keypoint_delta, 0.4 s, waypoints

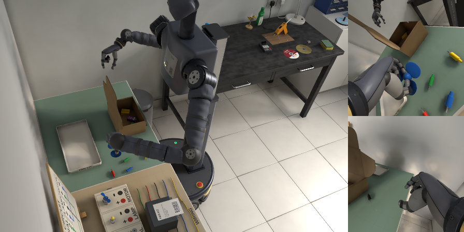R -289 1225 1570, -6 81 -58, -86 -34 -39, 24, tips 15 20 124, 15 74 125, 6 43 74, -10 40 66, -22 39 60. L -180 1299 1026, -16 99 3, 12 5 -99, 9, tips 17 -29 107, 18 -63 108, 7 -44 65, -10 -42 58, -22 -41 52. Base. Camera 1366, 6 71 70, 100 -8 0

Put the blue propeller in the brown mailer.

R500500500500500501500500500t500500500i500499500m500500500r500500500l500500500 L585477506483497523482494505t500497498i501505498m500500500r500500500l500500500 B500500500
